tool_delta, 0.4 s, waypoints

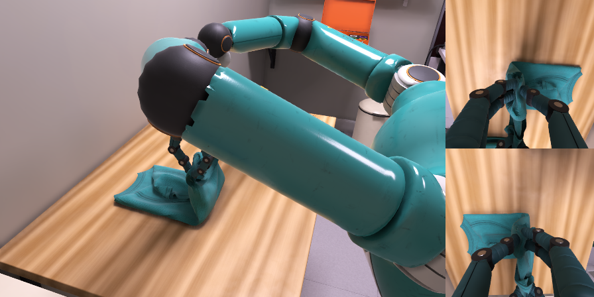R -14 432 783, -1 100 0, 94 1 -33, 1, tips 0 -7 145, 12 10 147, -12 13 145. L -55 433 663, 0 100 1, -94 0 33, 3, tips 0 8 145, 12 -11 147, -12 -14 146. Base. Camera 572, 1 50 86, 100 -2 0

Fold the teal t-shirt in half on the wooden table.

R502470522500500500499t500518490i500485494m500489496 L500530522500500500497t500480489i500517492m500516493 B500500500
